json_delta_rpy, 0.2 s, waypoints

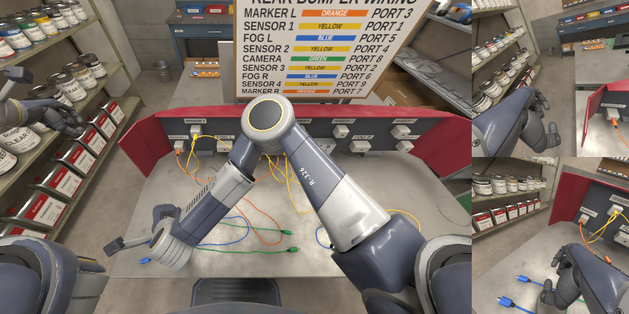R 251 244 886, -11 36 -93, 97 26 -1, 15, tips 17 26 107, 17 68 108, 6 43 74, -10 40 66, -22 39 60. L 473 447 1104, 19 -32 -93, -87 -50 0, 15, tips 18 -26 106, 17 -69 107, 6 -44 74, -10 -41 66, -22 -40 59. Base. Head 0 52. Camera 108 3 1435, 61 0 -79, 0 -100 0

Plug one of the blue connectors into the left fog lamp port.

{"right": {"position": {"x": -7.9, "y": 22.0, "z": -18.5}, "rotation": {"roll": 0.4, "pitch": -0.7, "yaw": 5.3}, "thumb": {"thumb_x": 0.0, "thumb_y": -0.2, "thumb_z": 0.1}, "index": {"index_x": -0.5, "index_y": 0.1, "index_z": 0.0}, "middle": {"middle_x": -0.5, "middle_y": -0.1, "middle_z": -0.3}, "ring": {"ring_x": -0.1, "ring_y": -0.1, "ring_z": -0.5}, "little": {"little_x": 0.7, "little_y": 0.0, "little_z": -0.6}}, "left": {"position": {"x": 0.1, "y": -0.2, "z": 0.0}, "thumb": {"thumb_x": -0.1, "thumb_y": 0.1, "thumb_z": 0.0}, "index": {"index_x": -0.1, "index_y": -0.7, "index_z": 0.1}, "middle": {"middle_x": 0.0, "middle_y": 0.0, "middle_z": 0.1}, "ring": {"ring_x": -0.1, "ring_y": -0.1, "ring_z": -0.6}, "little": {"little_x": 0.4, "little_y": 0.0, "little_z": -0.2}}, "base": {"forward": 0.1, "left": 0.0, "turn_left": 0.0}, "head": {"pan": -0.2, "tilt": 0.0}}
